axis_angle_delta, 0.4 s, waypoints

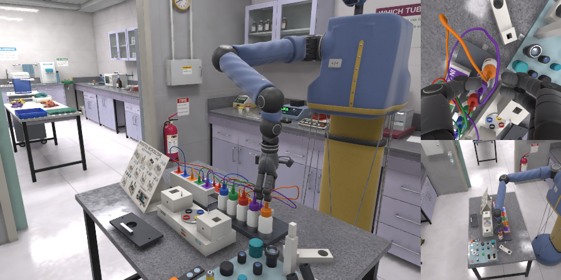R 800 -16 195, -1 0 -100, 96 29 -1, 33, tips 0 -28 158, 15 28 160, -15 28 160. Base. Camera 1669 499 690, -71 -65 -27, -68 74 -1

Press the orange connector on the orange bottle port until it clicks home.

position: 0.0 0.2 0.1; rotation: 0.89 0.12 0.44 0.9; gripper: 3.2; thumb: 0.0 -0.1 0.0; index: 0.0 -0.1 0.0; middle: 0.0 -0.1 0.0
base: 0.0 0.0 -0.1
